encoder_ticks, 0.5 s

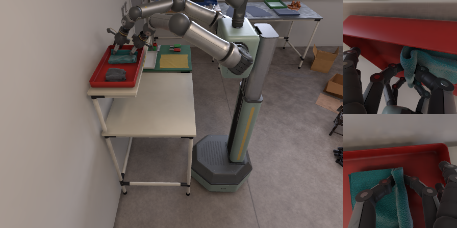R joints 119 1 -126 52 -64 15 -126, 800 -106 376, 52 -10 -85, -5 -99 9, 5, tips 0 -14 145, 23 77 145, 0 8 147, -23 77 145. L joints 124 3 -117 84 -43 1 81, 689 -124 374, 59 -34 -73, 21 94 -26, 5, tips 0 29 144, 23 -78 145, 0 6 144, -23 -85 143. Torso joints 771. Base. Camera 366 1243 1039, 4 -74 -67, -100 -3 -2
3397,2065,615,2634,1325,2222,619,5,0,-14,145,23,77,145,0,8,147,-23,77,145,3456,2077,714,3000,1563,2055,2973,5,0,29,144,23,-78,145,0,6,144,-23,-85,143,771,0,0,2048

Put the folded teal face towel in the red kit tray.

3401,2070,615,2640,1325,2221,619,3,0,-22,144,23,93,137,0,16,145,-23,93,137,3459,2078,717,2999,1561,2058,2972,11,0,28,144,23,-92,137,0,-17,146,-23,-98,134,771,0,0,2048
